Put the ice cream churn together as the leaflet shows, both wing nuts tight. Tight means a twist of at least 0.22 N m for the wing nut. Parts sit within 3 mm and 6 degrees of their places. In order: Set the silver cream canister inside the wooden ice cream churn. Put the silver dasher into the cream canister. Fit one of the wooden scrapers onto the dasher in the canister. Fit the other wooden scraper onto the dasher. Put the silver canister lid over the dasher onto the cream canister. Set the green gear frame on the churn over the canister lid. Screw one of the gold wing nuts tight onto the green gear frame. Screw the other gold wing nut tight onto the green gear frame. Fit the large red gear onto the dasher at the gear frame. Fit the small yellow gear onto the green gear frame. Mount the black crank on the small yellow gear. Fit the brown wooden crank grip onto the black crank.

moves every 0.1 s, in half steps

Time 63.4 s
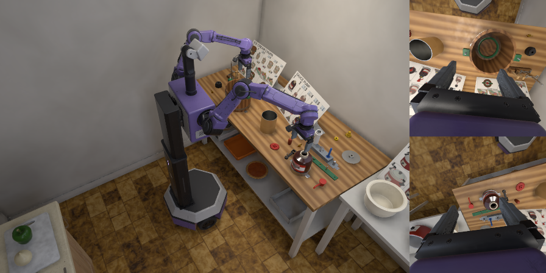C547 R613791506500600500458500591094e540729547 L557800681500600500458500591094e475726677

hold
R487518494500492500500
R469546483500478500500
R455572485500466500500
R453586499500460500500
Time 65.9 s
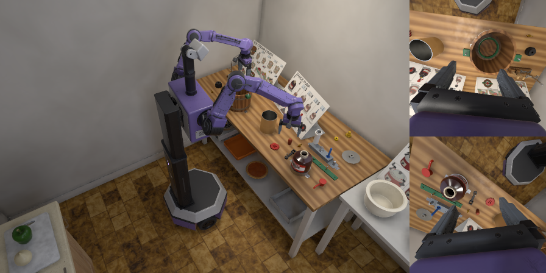C547 R610813546500600500403500526094e533727561 L557800681500600500458500591094e475728682

Le500554595
L499500503e504562594
Le508568586
Le511574578
L500500500e516578568
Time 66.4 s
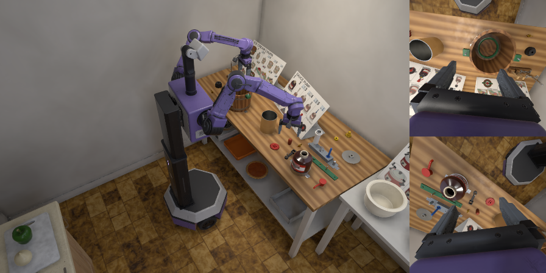C547 R610813546500600500403500526094e533727561 L557800681500600500458500591094e475740700

Le520580559
Le522580552
Le523580545
Le525580536
R500500500 Le523568526
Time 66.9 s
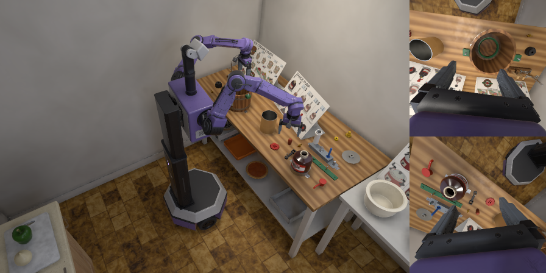C547 R610813546500600500403500526094e533727561 L557800681500600500458500591094e479757711

hold
hold
hold
hold
L520526470500496500460
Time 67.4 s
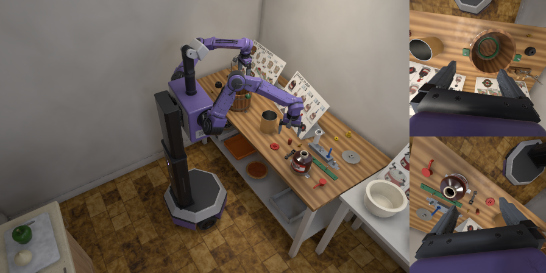C547 R610812546500600500403500526094e533727561 L557800681500600500458500591093e481762713

L542552442500490500460e549516475
L559574417500486500465e571522461
L564578409500486500500e575526454
L566578406500486500500e575528447
L563580410499486498500
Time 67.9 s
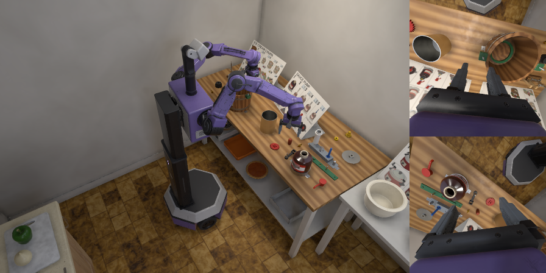C547 R610813546500600500403500526094e533727561 L569815665499600500449499586044e494766706

L563580410499484498500
L563580410499484498500e570534430
L564578409499484498500e569538422
L564580409499486498500e565544417
L564580409499486498500e560544408
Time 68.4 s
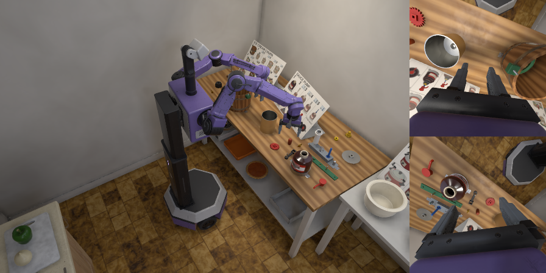C547 R610813546500600500403500526094e533727561 L582831646499600500440499580044e509773691

L559576413499486498500e553548406
L542554437
L525528466501494496500
hold
hold
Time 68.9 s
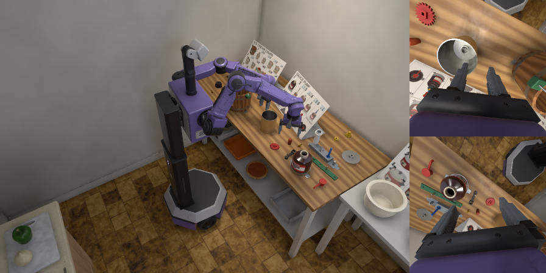C547 R610813546500600500403500526094e533727561 L589840636500600500436500577044e517780678

hold
hold
hold
L503534497
L505564496
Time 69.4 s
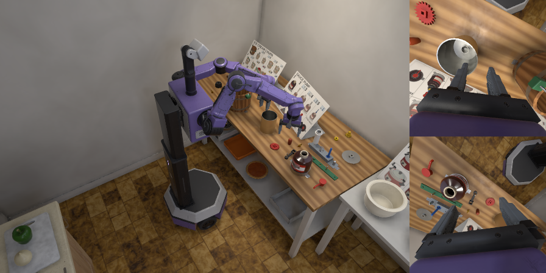C547 R610812546500600500403500526094e533727561 L590842636500600500436500577044e517780678

L505584496
L504576499e508544493
L502560499e503532497
L499540498e502526499
L500522500
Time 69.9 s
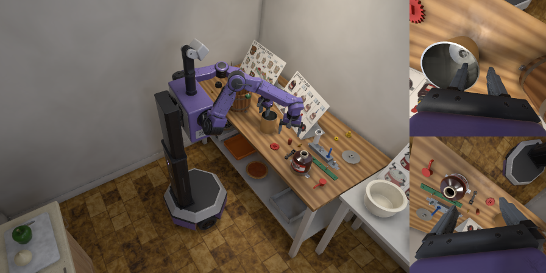C547 R610813546500600500403500526094e533727561 L590856636500600500436500576044e518787676

hold
L500502500
L500500500500500500460
L498500501500500500460
L498500501500500500460
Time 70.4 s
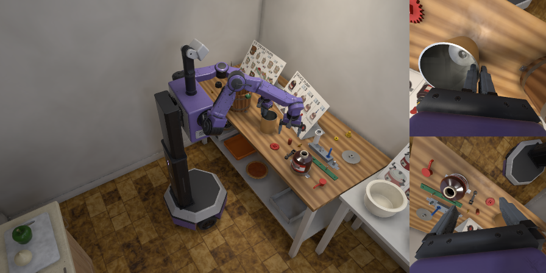C547 R610813546500600500403500526094e533727561 L590857636500600500436500577007e518788676

L498500501500500500489
L500500500
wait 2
L497468505500498500500
L494434513500494500500
L484402533500488500500
L474388549498480501500e472436554
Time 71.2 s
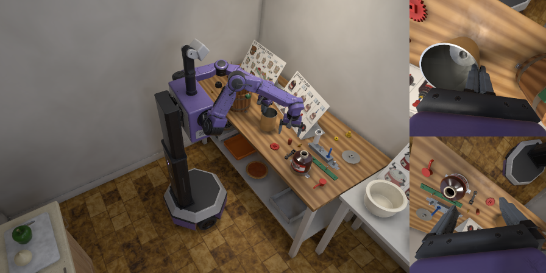C547 R610813546500600500403500526094e533727561 L589849638500600501434499575007e517783679

L466384564498474501500e464436563
L464384569497472499500e458438565
L464388569499472498500e454434558
L464386569500472500500e451436550
L464386569500472500500e453436541
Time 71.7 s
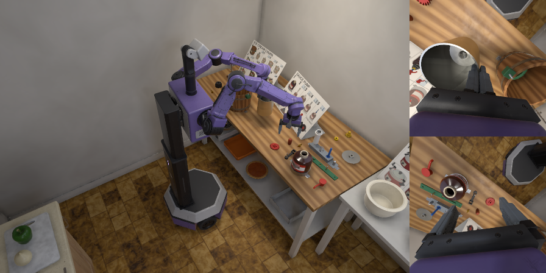C547 R610813546500600500403500526094e533727561 L582826651500600500421500561007e508770691

L462386570500472500500e448442540
L456392571499472498500
L450400578499472498500
L439414582500470500500
L428428587500470500500e419464554
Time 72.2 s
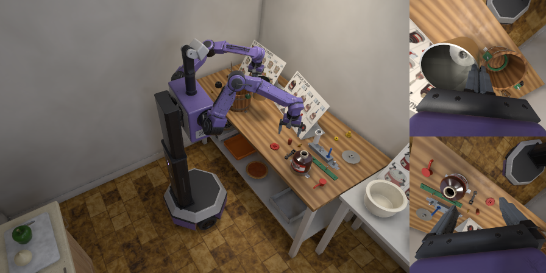C547 R610813546500600500403500526094e533727561 L573805667500600500410500544007e496758699

L416446589500470500500e409476562
L408460590499472498500e400488567
L401476590500472500500e395496565
L399488590500472500500e394506561
L403510587498472501500
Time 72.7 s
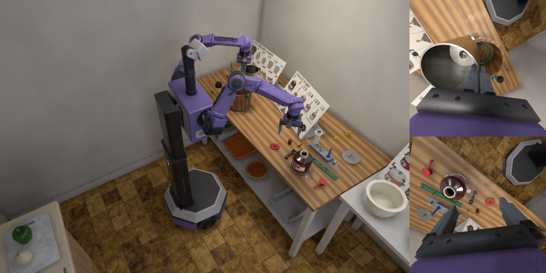C547 R610812546500600500403500526094e533727561 L554798685500600501403500525007e476755712

L409530581498472501500
L425552565498478501500
L442560549500482500500
L466548526
L485524511
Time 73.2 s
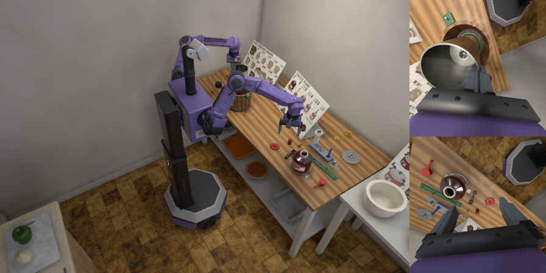C547 R610812546500600500403500526094e533727561 L539807698500600500400500509007e459762721

hold
hold
hold
hold
hold
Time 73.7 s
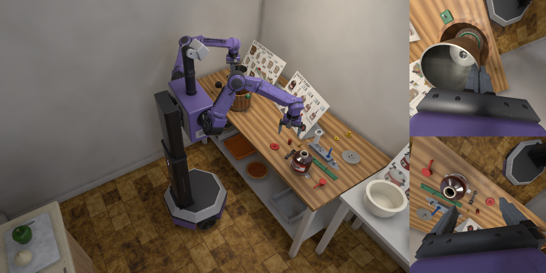C547 R610813546500600500403500526094e533727561 L539808698499600500400499509007e458762721

hold
hold
L500538500499500498500e499528511
L500578500
L498612501499500496500
L499618503
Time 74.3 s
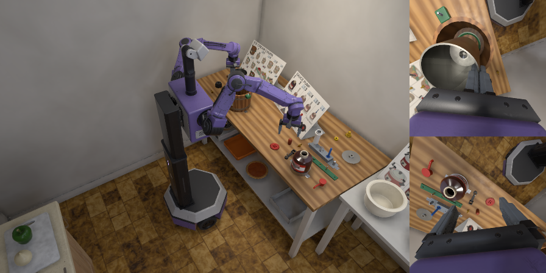C547 R610812546500600500403500526094e533727561 L539818698500600500400500509007e458767723

L500618500
L499618498e504546511
L499616498499500498500e506550511
L498610501
L498584501
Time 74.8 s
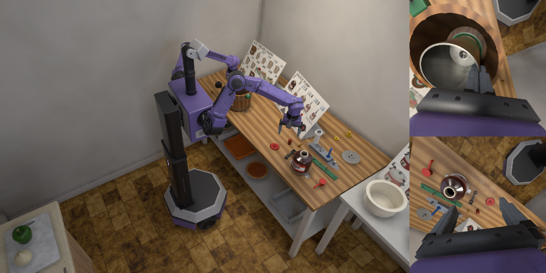C547 R610812546500600500403500526094e533727561 L539843699501600500400501509007e459777725

L498556501
L499536498
L499528498501500497500
hold
hold
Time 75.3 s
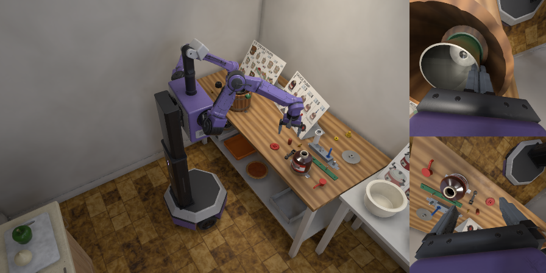C547 R610813546500600500403500526094e533727561 L539853699502600500400502509007e460780725

hold
hold
L499498498
hold
L499500498500500500528
hold
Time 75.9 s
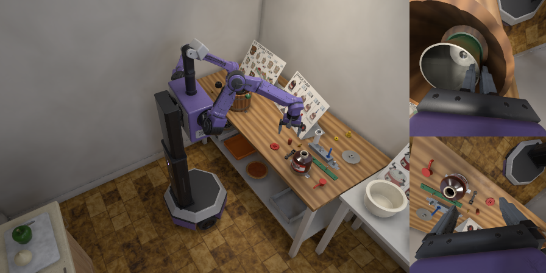C547 R610812546500600500403500526094e533727561 L539853698502600500400502509030e460780725

hold
hold
L500482500
L500448500
L500414500
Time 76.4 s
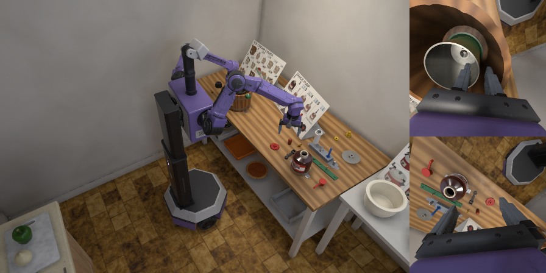C547 R610813546500600500403500526094e533727561 L539848698502600500400502509035e460779725

L500396500e486470496
L500392500e490470495
L500392500
L500410500
L500444500
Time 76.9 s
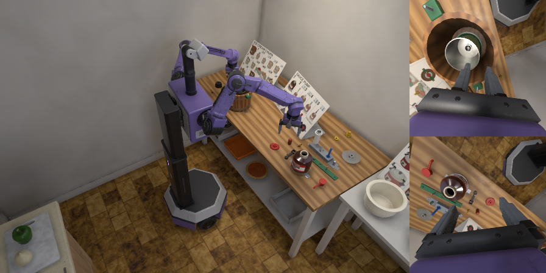C547 R610812546500600500403500526094e533727561 L539827698503600500400503509035e457772724

hold
hold
hold
hold
B504500500
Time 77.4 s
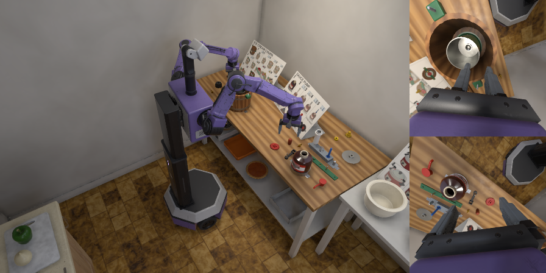C547 R610812546500600500403500526094e533727561 L539826699502600500400502509035e457770724

B516500500
B533500500
B546500500
L513508506 B552500501
B551500501
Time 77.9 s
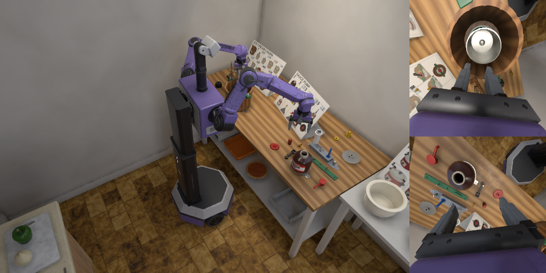C547 R628813555500600500403500526094e548727568 L557826707502600500400502509035e473770731

B542500501
B526500500
hold
hold
hold
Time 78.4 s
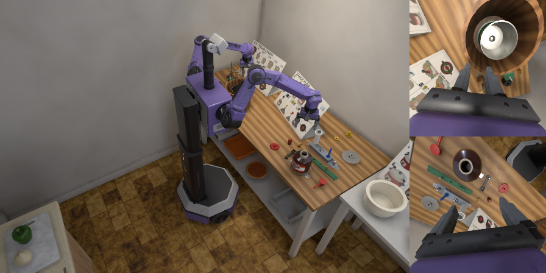C547 R636812558500600500403500526094e559727574 L564825711502600500400502509035e484770736

hold
hold
hold
hold
hold
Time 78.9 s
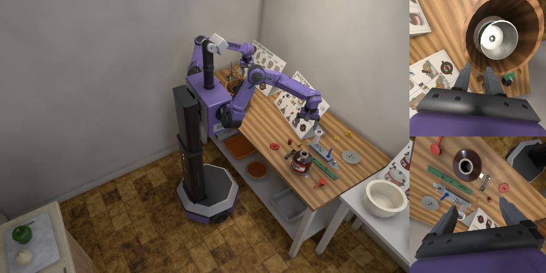C547 R636813558500600500403500526094e559727574 L565826711502600500400502509035e483770736

hold
hold
hold
L490502539500516500506
L476502580500530500500
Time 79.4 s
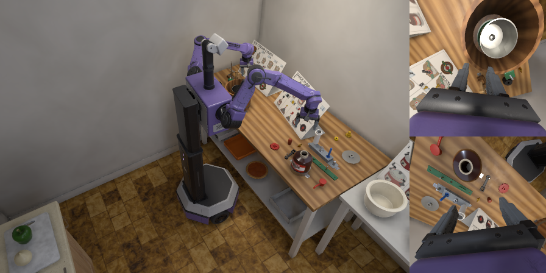C547 R636813558500600500403500526094e559727574 L564826714502600500401502513041e483771736

L466502613501542502500
L463502622501546502500
L463504622503546501500e456534508
L465504621503546501500
L464502620503548501500
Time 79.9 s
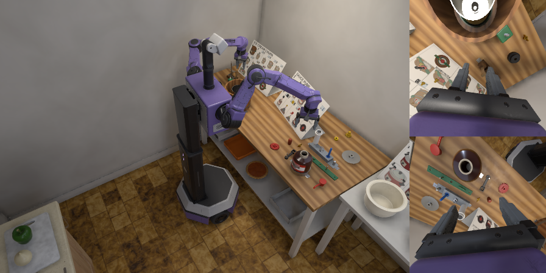C547 R636812558500600500403500526094e559727574 L556826739501600500410501544041e473777738

L463502622503548501500
L463502622501548502500
L463502622501546502500
L465502621503546501500
L465502621503546501500
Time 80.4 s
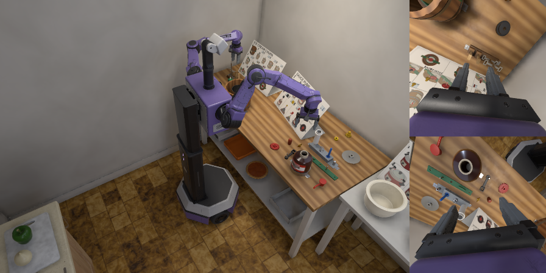C547 R636812558500600500403500526094e559727574 L548827764500600499431501572041e469780738

L464502620503548501500e509510501
L465500615503544501500e518512503
L475502582502532499500e513510502
Le509502501
L498500513502506499500
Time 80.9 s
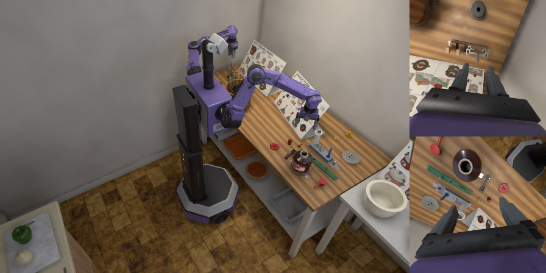C547 R636812559500600500403500526094e559727574 L543827782500600499450501587041e471782739

hold
hold
hold
hold
L497534499499502496500
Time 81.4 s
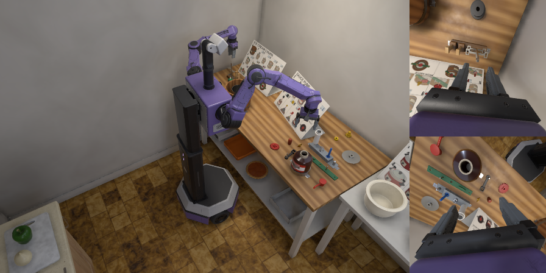C547 R636812558500600500403500526094e559727574 L543827782500600500450500587041e471781739

L495568497499502490500
L494588496
L497580499
L500560500
L502542499
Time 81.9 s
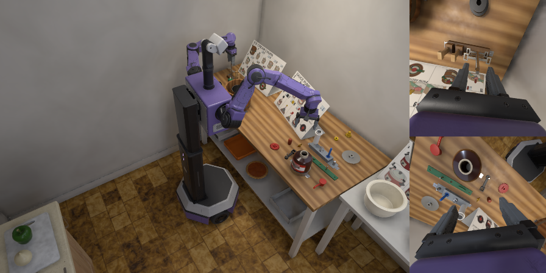C547 R636812558500600500403500526094e559727574 L542842782504600500451502587041e468785739

hold
hold
L499502498
L500500500500500500460
L500500500
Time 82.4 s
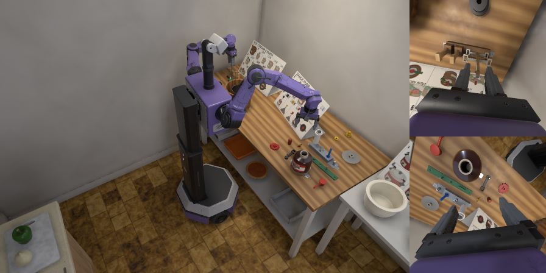C547 R636812558500600500403500526094e559727574 L542845782504600500451502587020e468786739

hold
hold
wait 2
L498468501
L498432501
L496394501
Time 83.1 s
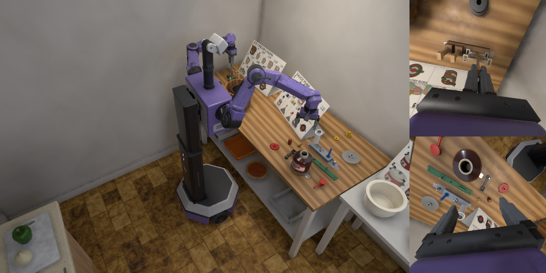C547 R636812559500600500403500526094e559727574 L542841782504600499451503587009e468785739

L496374499
L495364497
L496360495e516470497
L497360491
L499364479501502502500
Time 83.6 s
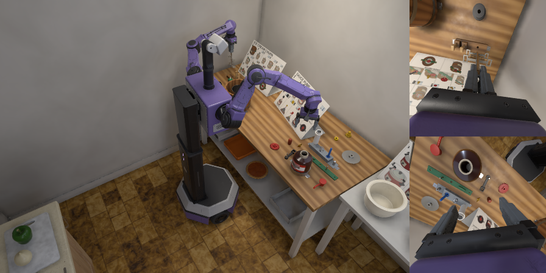C547 R636813558500600500403500526094e559727574 L541814781504600500451503587009e470779738

L502376455
L505396427
L508428396501502502500
L512456378
L513480367
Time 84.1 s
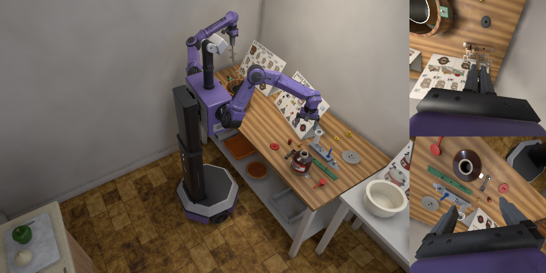C547 R636812558500600500403500526094e559727574 L543794766503600501452501588009e469772737

L515490362499502503500e489494497
L515494360
L515494360499502503500
L513496361
L512496359499500503500
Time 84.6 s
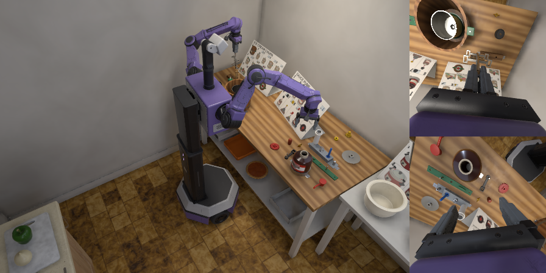C547 R636812558500600500403500526094e559727574 L546793738502600501453500588009e467769736

L515496360501500504500e523470492
L515496360e533466491
L517500361
L516506364499502503500
L515524386
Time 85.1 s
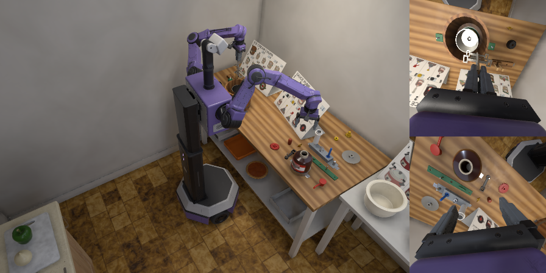C547 R636812558500600500403500526094e559727574 L550792709500600502453499588009e474762734

L511540414
L506536449
hold
hold
hold
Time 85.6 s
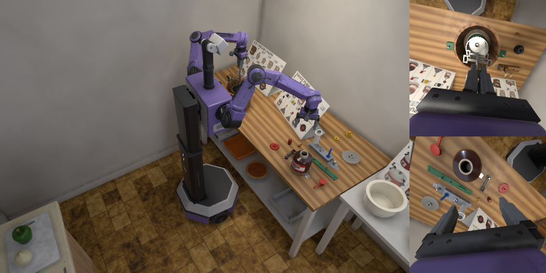C547 R636812558500600500403500526094e559727574 L551798698500600501454499589009e478760733

L499500498
hold
hold
hold
hold
L500540500e503526509
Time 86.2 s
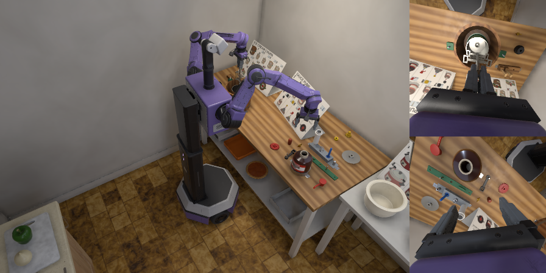C547 R636812558500600500403500526094e559727574 L551798698500600501454499589009e478760733

L500582500499498503500
L500618500
L498626501497496503500
L498628501
L497624499496496501500e501552515
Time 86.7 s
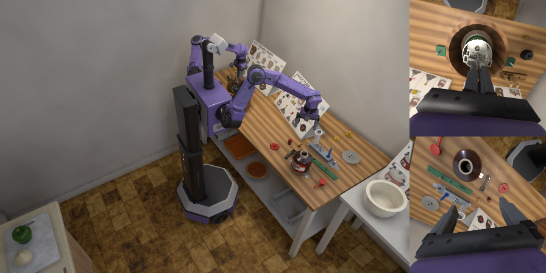C547 R636812558500600500403500526094e559727574 L551822698498600500452499588009e478770736

L497614499
L497600499499498503500
L497576499
L497552499
L500526500
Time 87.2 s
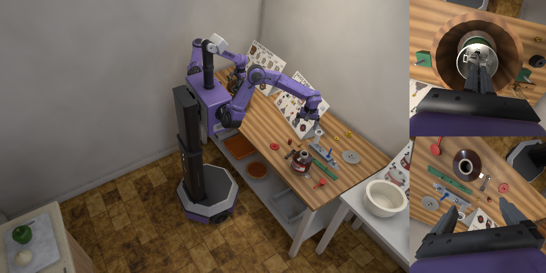C547 R636813558500600500403500526094e559727574 L551840698497600499451499587009e479777738

hold
L498502501
hold
hold
L497500503496500499500
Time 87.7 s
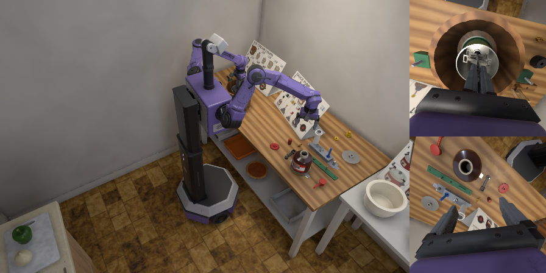C547 R636813558500600500403500526094e559727574 L551841698497600499451500587009e479777738

L494500508492500496500
L493500511490500495500
L492500513490498495500
hold
hold
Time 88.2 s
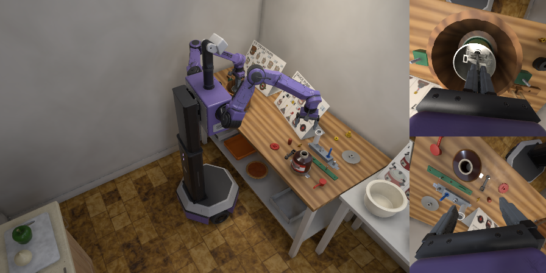C547 R636812558500600500403500526094e559727574 L550841700501600493450507587009e473780739

hold
hold
hold
L500500500500500500529
hold
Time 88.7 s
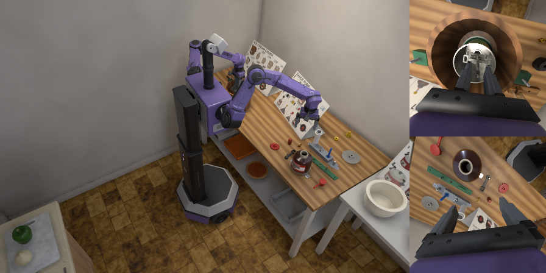C547 R636812558500600500403500526094e559727574 L550841700500600493450507587038e473780739

L500500500
hold
L498494501
L499466503500502500500
L499434509500504500504
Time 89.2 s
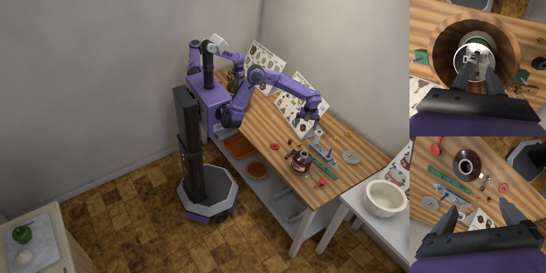C547 R636812558500600500403500526094e559727574 L550838700500600493451507587038e473779739

L504418530499518498500
L509422552501532497500e487490498
L512436568501542497500e491496499
L515446575504546499500e498502501
L515452577504548499500e502496499
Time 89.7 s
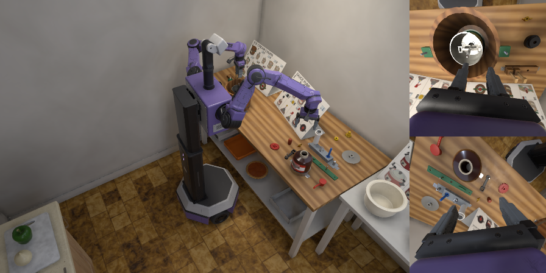C547 R636812558500600500403500526094e559727574 L552823712501600493474506596042e471777738

L515456577503548497500e502496499
L515458577503548497500e508496499
L516460579503548497500
L515468582504548499500
L511480583504548499500
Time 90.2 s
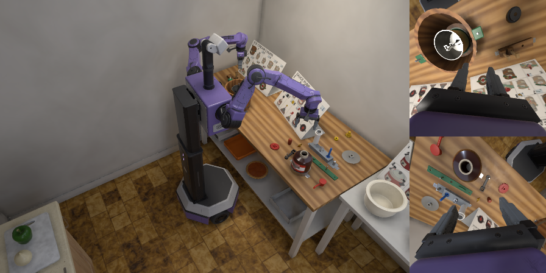C547 R636812558500600500403500526094e559727574 L555815728500600495509505599042e472777738

L509500583504548499500
L504518581503548497500
L500540576503550497500
L495554567504550499500
L492566559504550499500
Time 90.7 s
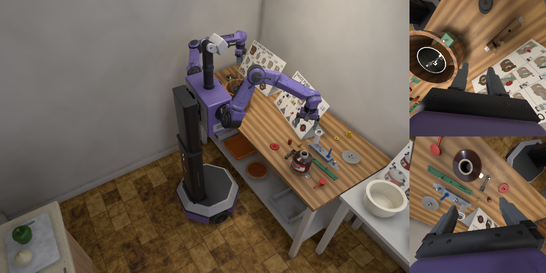C547 R636812558500600500403500526094e559727574 L555821744500600496543503590042e473779739

L491570554504548499500
L490572552504548499500
L489568556504548499500
L489558563504548499500
L489546573504548499500
